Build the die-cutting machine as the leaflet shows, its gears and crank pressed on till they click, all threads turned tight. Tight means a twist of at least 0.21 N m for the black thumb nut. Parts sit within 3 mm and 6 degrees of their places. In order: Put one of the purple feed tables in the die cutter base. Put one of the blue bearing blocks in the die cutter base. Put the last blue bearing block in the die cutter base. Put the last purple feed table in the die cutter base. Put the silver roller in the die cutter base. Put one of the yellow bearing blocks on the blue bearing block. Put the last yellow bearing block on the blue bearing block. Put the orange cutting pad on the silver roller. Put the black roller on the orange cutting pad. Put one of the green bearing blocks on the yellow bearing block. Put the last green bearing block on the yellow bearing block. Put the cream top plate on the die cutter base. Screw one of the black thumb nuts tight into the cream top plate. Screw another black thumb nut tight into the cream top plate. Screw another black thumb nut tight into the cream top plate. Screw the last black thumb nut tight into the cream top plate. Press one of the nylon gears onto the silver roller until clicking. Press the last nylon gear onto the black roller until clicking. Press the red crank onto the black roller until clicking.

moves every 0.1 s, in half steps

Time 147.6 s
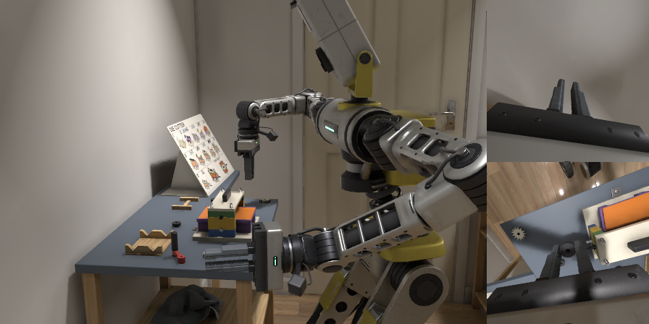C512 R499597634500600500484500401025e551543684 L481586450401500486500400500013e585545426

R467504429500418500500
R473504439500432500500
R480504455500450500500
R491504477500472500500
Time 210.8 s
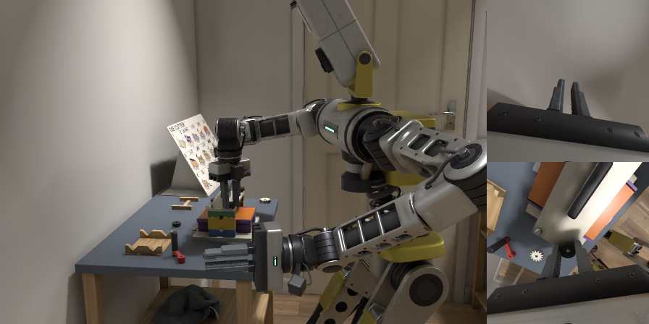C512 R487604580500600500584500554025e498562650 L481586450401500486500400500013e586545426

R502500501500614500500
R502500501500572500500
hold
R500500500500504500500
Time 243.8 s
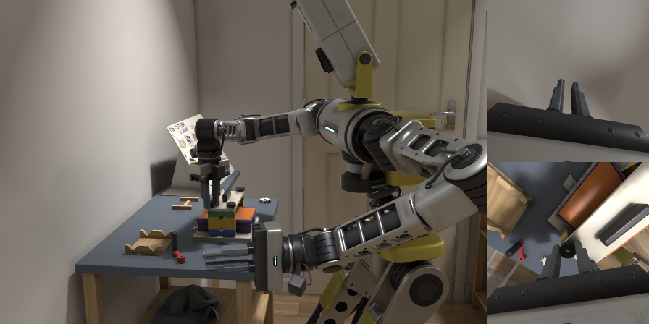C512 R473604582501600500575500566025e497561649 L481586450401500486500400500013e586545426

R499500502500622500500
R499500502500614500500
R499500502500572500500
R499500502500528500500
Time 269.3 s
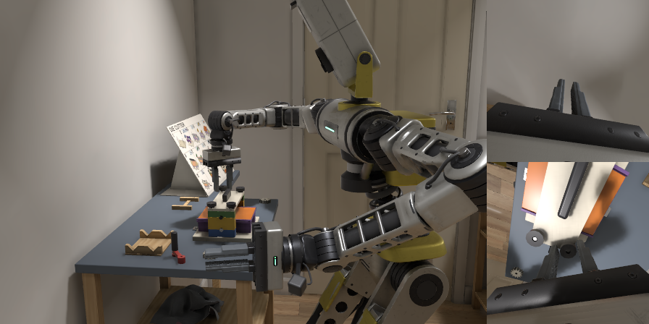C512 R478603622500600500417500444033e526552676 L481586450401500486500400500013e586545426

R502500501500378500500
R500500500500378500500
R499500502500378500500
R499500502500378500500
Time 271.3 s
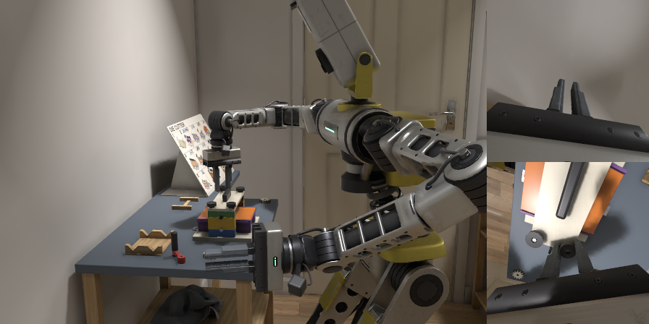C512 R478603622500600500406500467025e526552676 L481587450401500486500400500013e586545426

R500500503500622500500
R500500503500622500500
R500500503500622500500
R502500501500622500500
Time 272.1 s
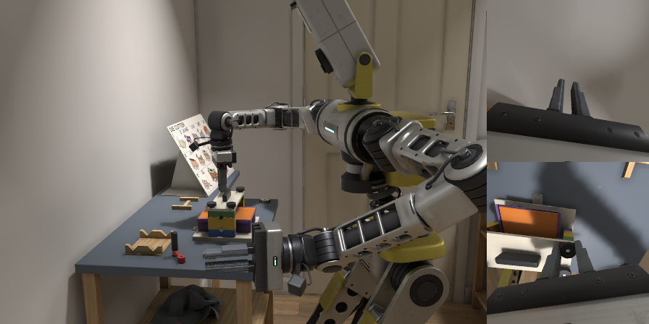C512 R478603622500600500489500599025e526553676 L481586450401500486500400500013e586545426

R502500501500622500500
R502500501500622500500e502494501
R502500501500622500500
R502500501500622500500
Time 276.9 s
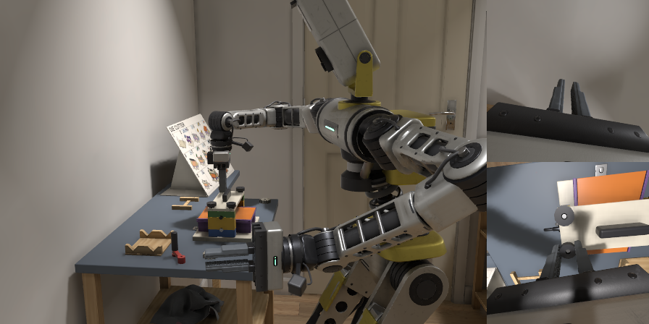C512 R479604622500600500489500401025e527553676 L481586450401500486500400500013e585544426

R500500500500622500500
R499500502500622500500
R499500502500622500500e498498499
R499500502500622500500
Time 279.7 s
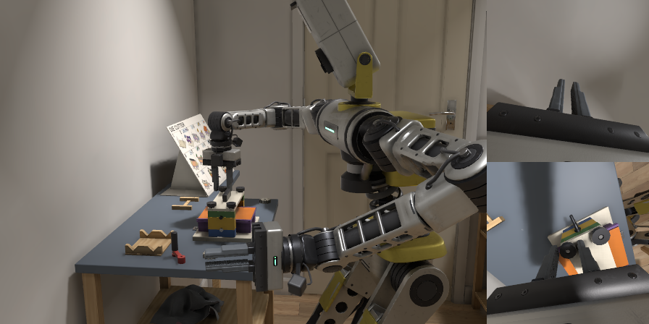C512 R478604623500600500595500470033e526553676 L481586450401500486500400500013e586545426

R500500500499392502500
R500500500499388502500
R500500500500388500500
R498500499500386500500
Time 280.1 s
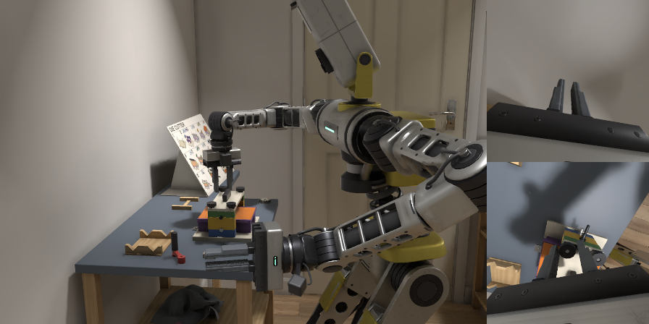C512 R478604623500600500587500549033e527553676 L481586450401500486500400500013e586545426

R498500499500386500500
R500500500502388501500
R500500500502388501500
R500500500500388500500
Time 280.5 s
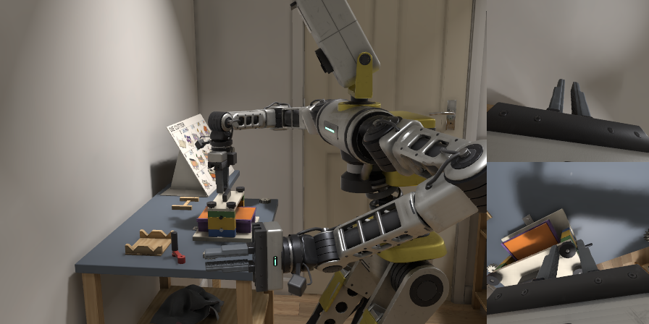C512 R478604623500600500523500597033e526554676 L481586450401500486500400500013e586545426

R500500500500388500500
R500500500500386500500e500494500
R500500500500386500500
R500500500500388500500
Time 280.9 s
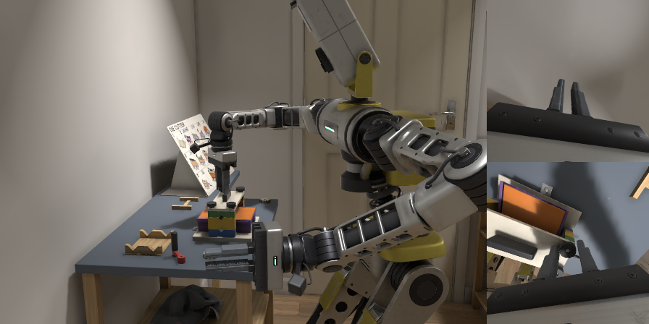C512 R478604623500600500443500582033e526553676 L481586450401500486500400500013e586545426

R500500500500388500500
R500500500500388500500
R500500500500386500500
R500500500500394500500
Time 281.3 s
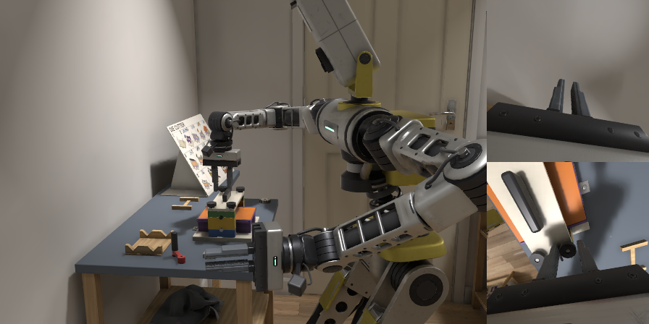C512 R478604623500600500401500513033e526553676 L481586450401500486500400500013e586545426

R500500500500434500500
R500500500500476500500
hold
hold
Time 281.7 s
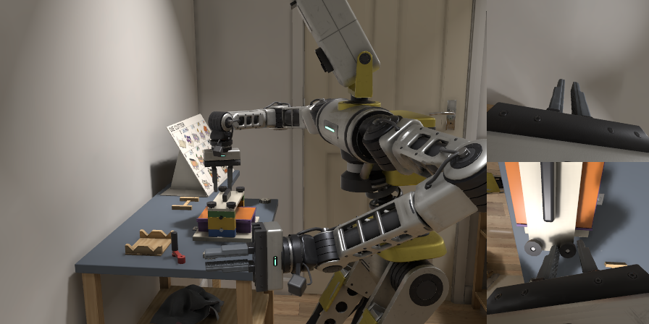C512 R478604622499600500401499483033e526553676 L481586450401500486500400500013e586545426

R500500500500548500467
R500500500498596499500e498496499
R500502500498614499500
R500502500500616500500
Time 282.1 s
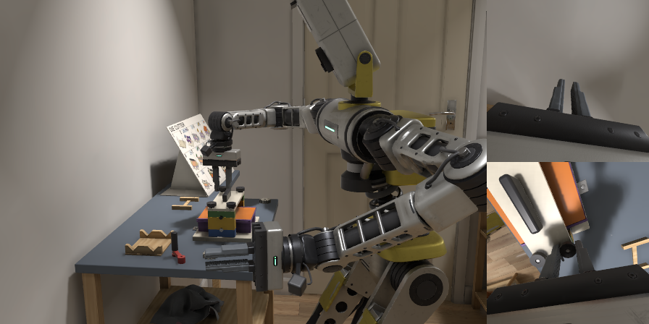C512 R478604623500600500407500537026e526553676 L481586450401500486500400500013e586545426

R500502500501616498500
R500502500500616500500
R500502500500616500500
R500502500500616500500
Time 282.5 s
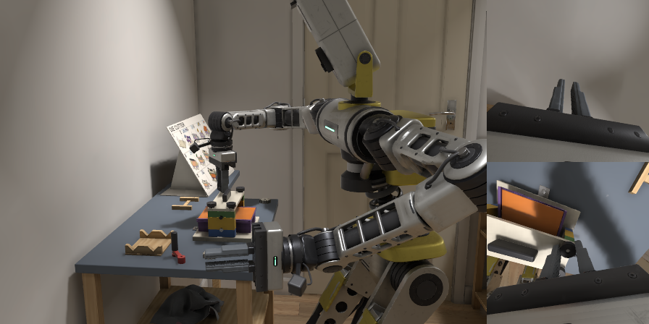C512 R478604623500600500468500595026e526554676 L481586450401500486500400500013e585545426

R500502500500616500500e499492502
R499502502500616500500
R499502502500616500500
R499502502500616500500
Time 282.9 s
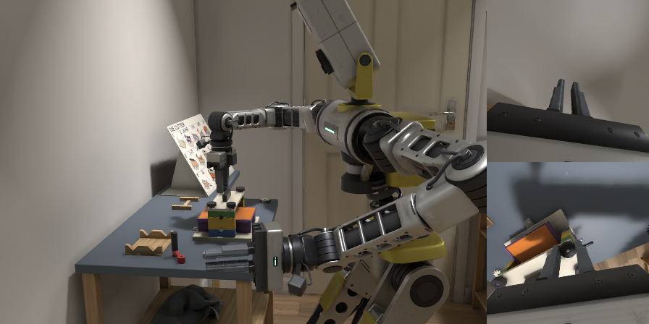C512 R478604622500600500550500587026e526553676 L481586450401500486500400500013e586545426

R499502502500618500500
R500502503500610500500
R500502503500570500500
R500502503500528500500
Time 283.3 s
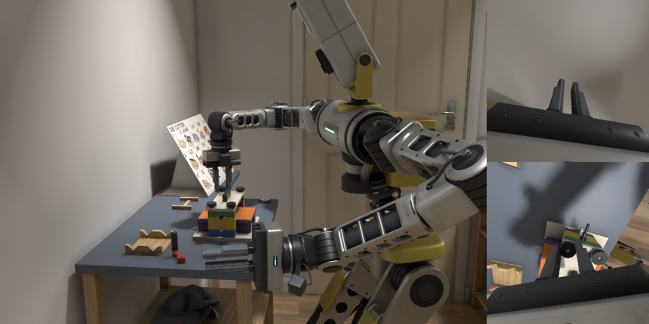C512 R478604622500600500594500534026e526553676 L481586450401500486500400500013e586545426

hold
hold
R500502503500504500536
hold
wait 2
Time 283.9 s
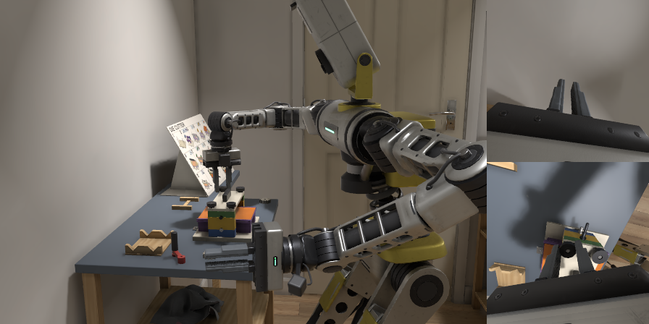C512 R478604622500600500595500531026e526553676 L481586450401500486500400500013e586545426

hold
R500500500
R500496500
R500480500
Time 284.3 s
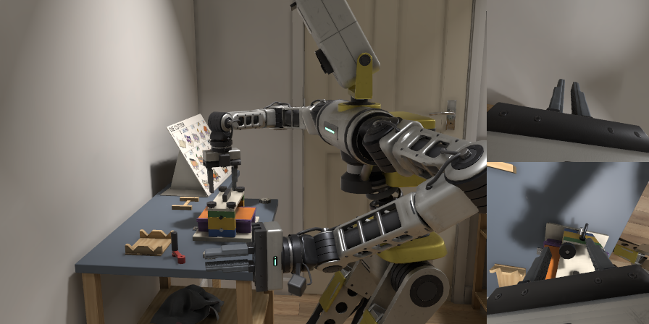C512 R478604623500600500595500530062e526553676 L481586450401500486500400500013e586545426

R499464494502498501500
R499454479506486502500
R500456459513472506500
R502472432521454512500
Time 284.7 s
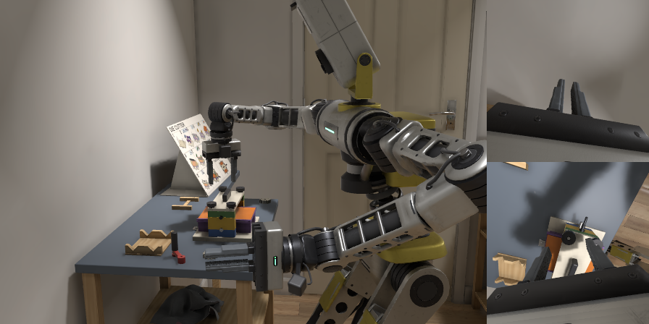C512 R478595618498600505592500540062e521553674 L481586450401500486500400500013e586545426

R500490412526442516500e416502439
R499498401528436520500e412486428
R498498398524436525500e418464417
R497498397520436526500e428452418
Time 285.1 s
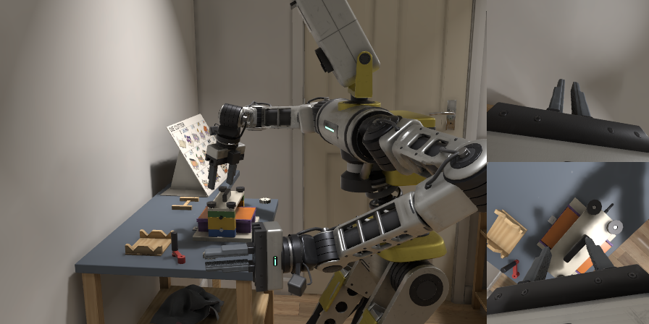C512 R478594598478596519565500576062e503550659 L481586450401500486500400500013e586545426

R497498397517434530500e439452414
R497498394514434530500e447472413
R496498391510436532500e456490415
R498500389505436532500e467498424
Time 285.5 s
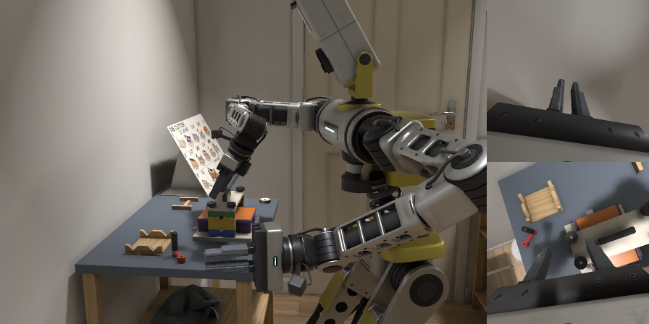C512 R477593576449585512522500598062e491543640 L481586450401500486500400500013e586545426

R499508391502436533500e475504433
R500532402499444530500e483520445 Le499498502
R501560420497456523500e489536460 Le500498500
R501584454495474512500e496552476
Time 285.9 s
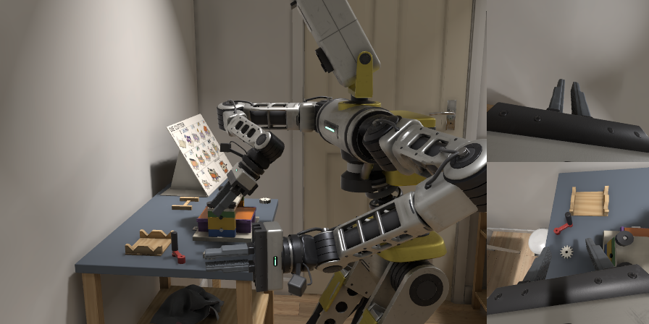C512 R476600555432573488481499598062e486547627 L481586450401500486500400500013e585545426

R501592480496488505500e502558488
R501580496e504550495
R500558500e504534495
R499530502
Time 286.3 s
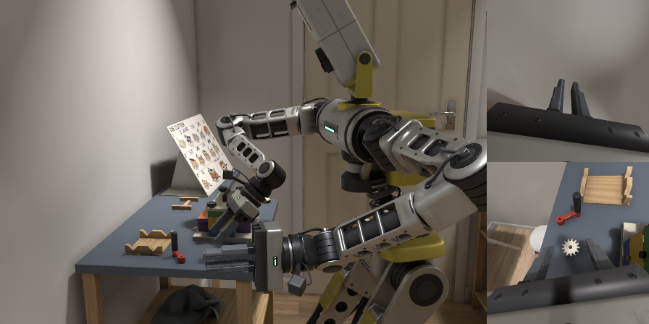C512 R477616552431571483476500597062e486557625 L481586450401500486500400500013e586545426

R500510503500500500500
hold
R500500500
R498502499
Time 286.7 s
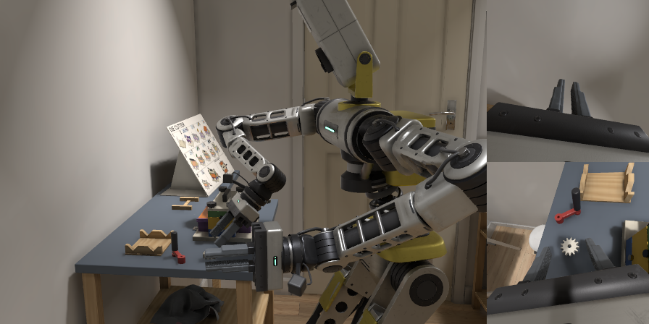C512 R477617552431571483476500597062e487557625 L481586450401500486500400500013e586545426

R494514498
R487528497
R484536497
R487534497
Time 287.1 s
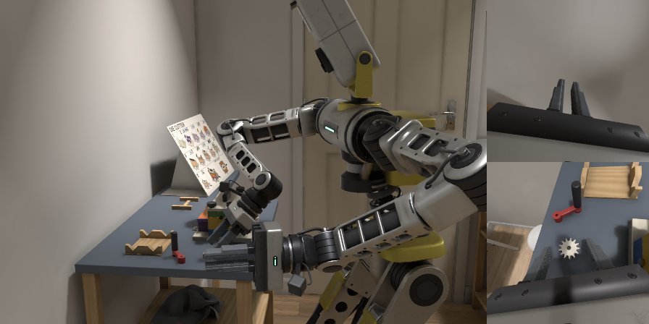C512 R474623552431571483476500597062e487560624 L481586450401500486500400500013e586545426

R488528498
R491520498
R496510499
hold
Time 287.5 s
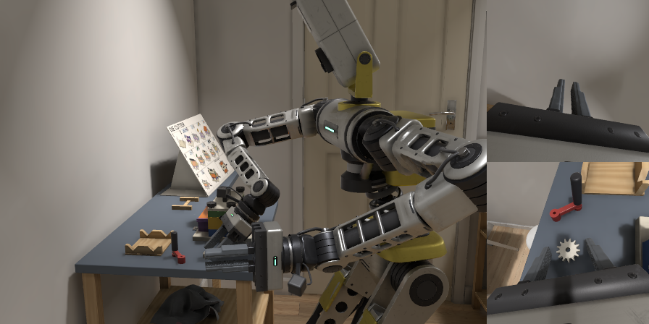C512 R472627551431571483476500597062e487562624 L481586450401500486500400500013e586545426

hold
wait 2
R500500500500500500460
R500500500500500500460
R500500500500500500460
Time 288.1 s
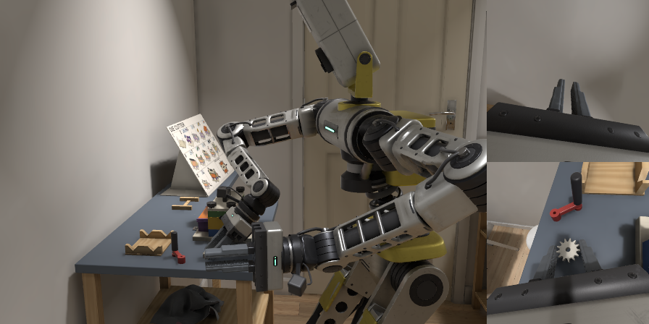C512 R472627551431571483476500597039e487562624 L481586450401500486500400500013e586545426

R500500500500500500490
R500488500500500500490
R500464500500500500490e495474503
R501434506500504497500e494456508
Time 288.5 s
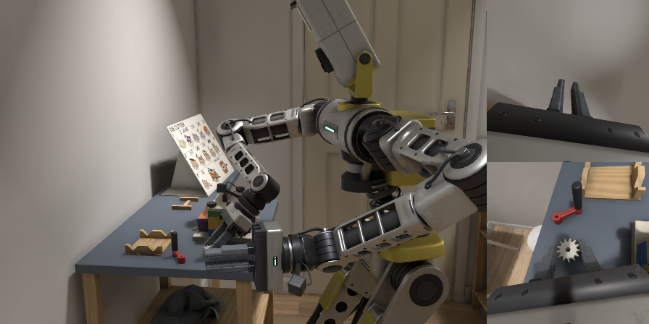C512 R473622551432571483476500597039e487560624 L481586450401500486500400500013e586545426

R501410514502510494500e494446513
R503400528505518488500e498442519
R506402546505528481500e501440527
R511414569504542470500e508444535 Le502500501
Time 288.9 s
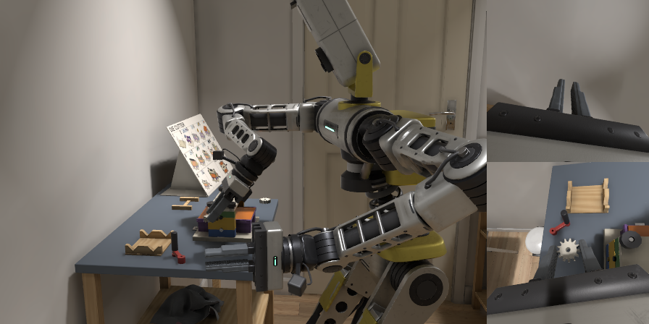C512 R474601559438578495492500600039e487548629 L481586450401500486500400500013e585544426

R517430589505556460500
R522446603501564452500
R524464610496570448500e533472579
R525480611488574446500e549476595
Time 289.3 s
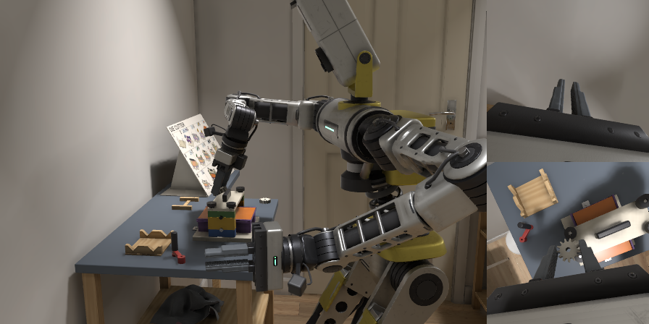C512 R479591581472595515538496593039e492540642 L481586450401500486500400500013e585544426

R525492608482576446500e561500602
R526496604475576448500e576520606
R524496603468574453500e594518606
R523496599462572458500
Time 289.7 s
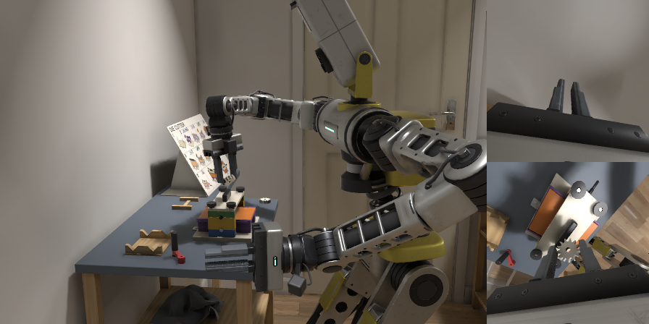C512 R484590603513599498579491561039e508542664 L481586450401500486500400500013e586545426

R518494595457570464500
R514494594452570471500
R509492593451570478500
R506500590449568487500
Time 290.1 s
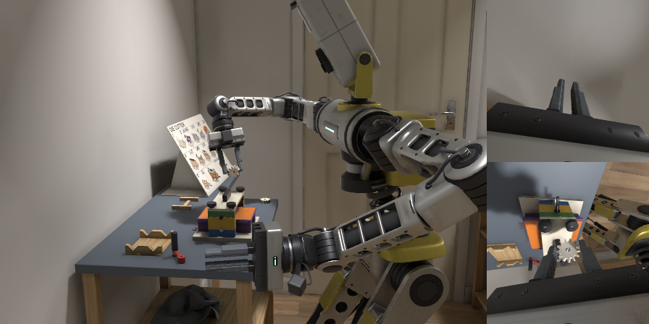C512 R487588620520589459597488523039e537546681 L481586450401500486500400500013e586545426

R502518589449564492500
R500548575458552497500
R499582548475532503500
R498604522489516501500
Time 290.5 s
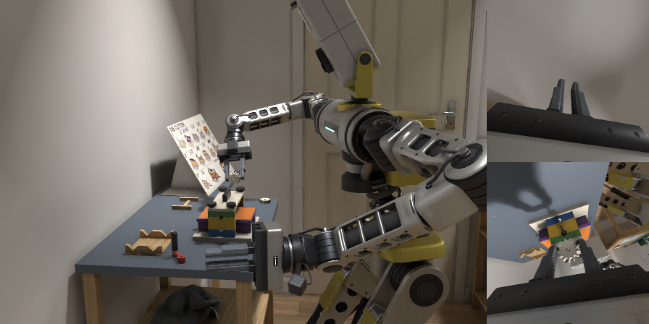C512 R487601636500571429599488488039e557545684 L481586450401500486500400500013e586545426

R499612507497506500500
R502600501
R502576501
R500548500
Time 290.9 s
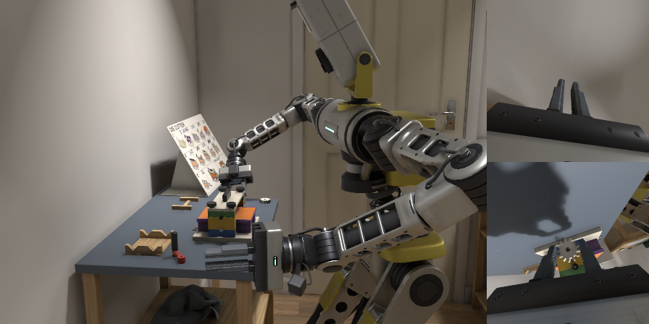C512 R487620637499570429598488487039e551546684 L481586450401500486500400500013e586545426

R500520500
R500504500
hold
hold
R499498486500500503500
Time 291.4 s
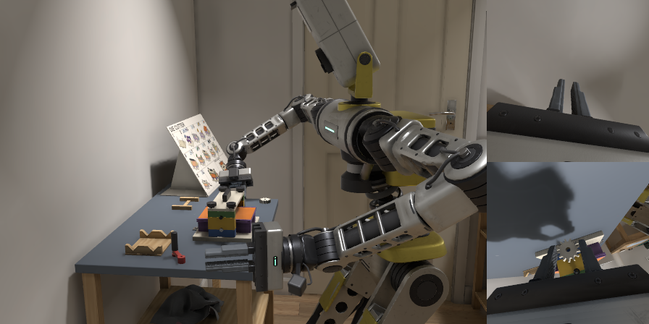C512 R487621636499570429598488487039e550547684 L481586450401500486500400500013e586545426

R497498472501500506500
R497498469501500506500
R497498475501500506500
R498500480
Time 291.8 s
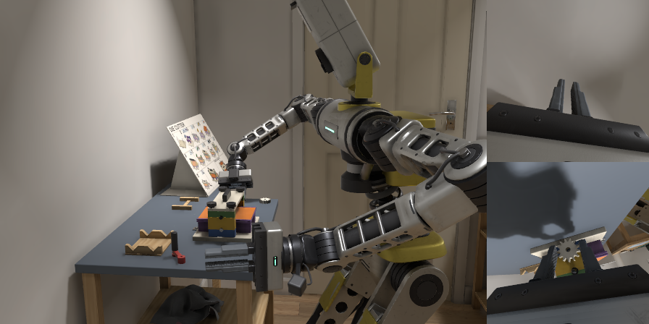C512 R487621631496571429599492487039e550547684 L481586450401500486500400500013e586545426

R498500483
R498500483
R498500483
R499500489
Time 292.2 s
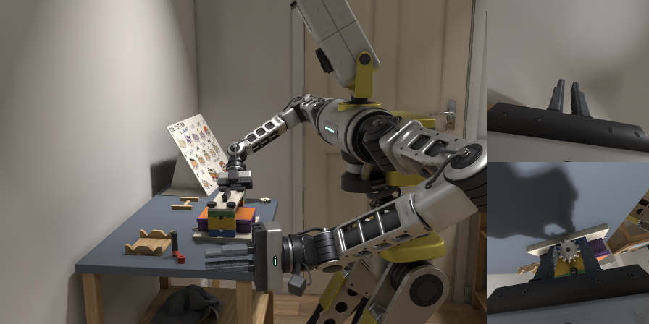C512 R486621627496571429599493487039e549547683 L481586450401500486500400500013e586545426

hold
hold
R499500494
R499500489
R497500485
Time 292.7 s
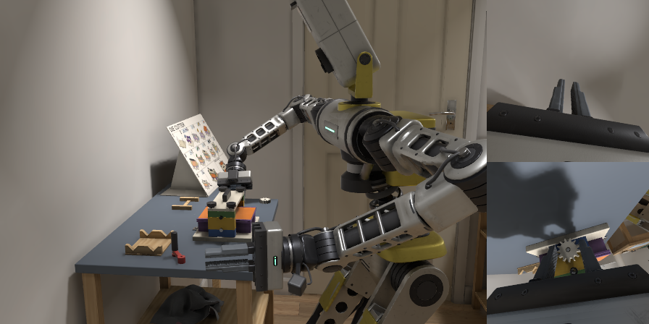C512 R486621627496571430599492486039e549547683 L481586450401500486500400500013e586545426

R498500480
R498500477
R497500472 L500502497
hold
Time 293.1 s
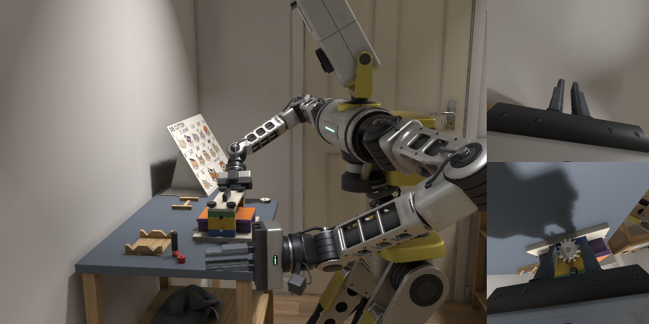C512 R486621627496572430599492486039e549547683 L481586450401500486500400500013e586545426

hold
R498500477
R500500484
R499500492
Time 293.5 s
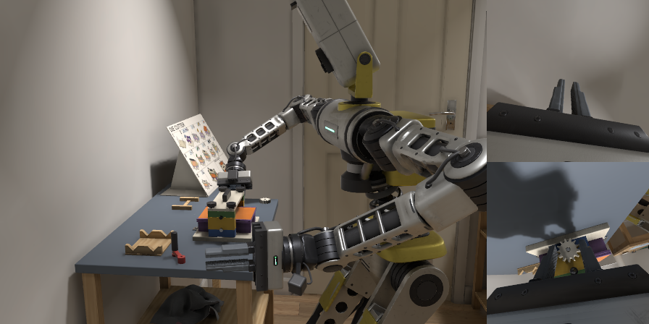C512 R486621627496572430599493486039e549547683 L482586450401500486500400500013e586545426

R501500498
R502500504
R501500508
R502500510
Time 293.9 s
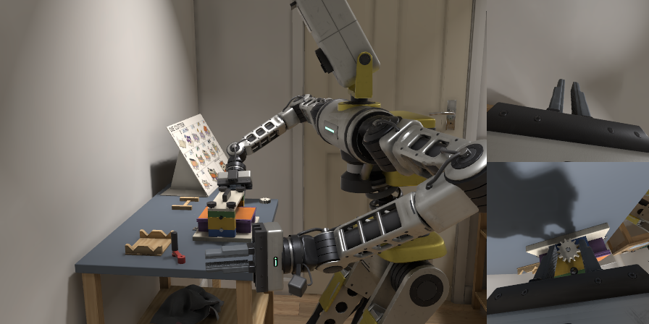C512 R486621627496571430599492487039e549547683 L482586450401500486500400500013e586545426

hold
hold
R502500504498500499523
hold
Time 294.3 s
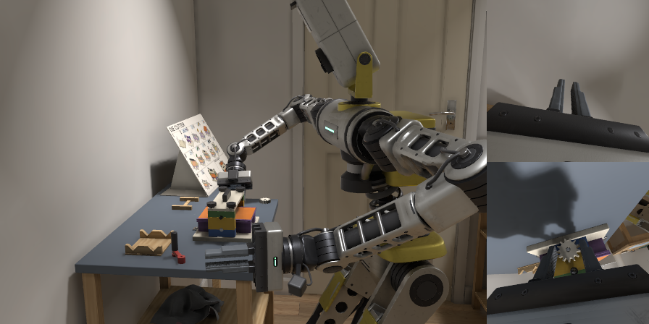C512 R486621628496571429599492487054e549547683 L481586450401500486500400500013e586545426

hold
hold
R499496507
R501486521
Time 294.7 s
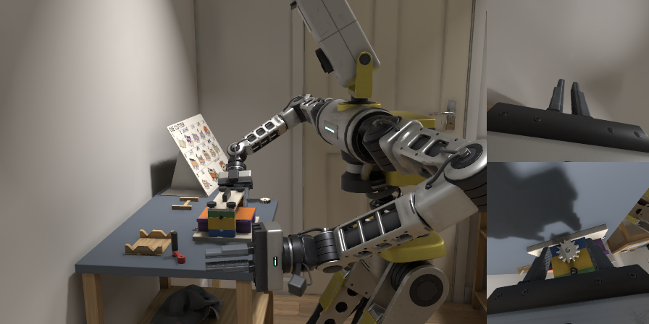C512 R487621629496570429599492487062e549547684 L481586450401500486500400500013e586545426

R510484539514502499500
R522494552539504493500
R533502558560506490500
R537506562574506488500e530492504
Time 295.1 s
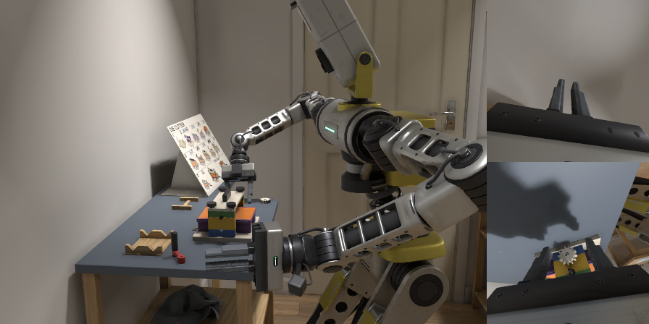C512 R491619639498586449598491482062e556544684 L481586450401500486500400500013e586545426

R540506564578506487500
R539504566578506487500
R542502565578506487500
R540496564580504485500
